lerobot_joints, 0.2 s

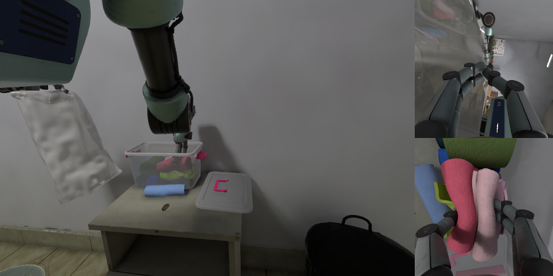R joints 37 -2 58 9 -85 12, 642 -177 101, 16 18 -97, 97 -21 12, 50, tips 0 -46 146, 12 21 150, -12 21 149. L joints 21 29 101 107 -93 121, 481 154 402, -2 -97 -25, -1 -25 97, 0, tips 0 5 147, 12 -6 148, -12 -6 148. Torso joints 546. Base. Camera -198 -315 388, 97 1 -23, 0 -100 -6
{"right_j1.pos": 36.7, "right_j2.pos": -2.0, "right_j3.pos": 57.5, "right_j4.pos": 8.6, "right_j5.pos": -84.7, "right_j6.pos": 12.4, "right_grip.pos": 40, "right_thumb_x.pos": 0.0, "right_thumb_y.pos": -46.5, "right_thumb_z.pos": 145.6, "right_index_x.pos": 11.5, "right_index_y.pos": 20.8, "right_index_z.pos": 149.6, "right_middle_x.pos": -11.5, "right_middle_y.pos": 21.2, "right_middle_z.pos": 149.4, "left_j1.pos": 20.8, "left_j2.pos": 29.4, "left_j3.pos": 101.3, "left_j4.pos": 106.8, "left_j5.pos": -92.9, "left_j6.pos": 120.5, "left_grip.pos": 0, "left_thumb_x.pos": 0.0, "left_thumb_y.pos": 5.3, "left_thumb_z.pos": 146.8, "left_index_x.pos": 11.5, "left_index_y.pos": -6.2, "left_index_z.pos": 147.6, "left_middle_x.pos": -11.5, "left_middle_y.pos": -6.0, "left_middle_z.pos": 147.9, "t1.pos": 546.0, "forward.pos": 0.0, "left.pos": 0.0, "turn_left.pos": 0.0}

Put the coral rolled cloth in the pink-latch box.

{"right_j1.pos": 36.8, "right_j2.pos": -2.1, "right_j3.pos": 57.6, "right_j4.pos": 8.6, "right_j5.pos": -85.2, "right_j6.pos": 12.4, "right_grip.pos": 68, "right_thumb_x.pos": 0.0, "right_thumb_y.pos": -52.0, "right_thumb_z.pos": 145.6, "right_index_x.pos": 11.5, "right_index_y.pos": 50.6, "right_index_z.pos": 146.9, "right_middle_x.pos": -11.5, "right_middle_y.pos": 51.5, "right_middle_z.pos": 146.7, "left_j1.pos": 20.9, "left_j2.pos": 29.4, "left_j3.pos": 101.2, "left_j4.pos": 106.8, "left_j5.pos": -92.9, "left_j6.pos": 120.5, "left_grip.pos": 0, "left_thumb_x.pos": 0.0, "left_thumb_y.pos": -14.8, "left_thumb_z.pos": 136.0, "left_index_x.pos": 11.5, "left_index_y.pos": 8.7, "left_index_z.pos": 140.5, "left_middle_x.pos": -11.5, "left_middle_y.pos": 9.9, "left_middle_z.pos": 140.0, "t1.pos": 546.0, "forward.pos": 0.0, "left.pos": 0.0, "turn_left.pos": 0.0}
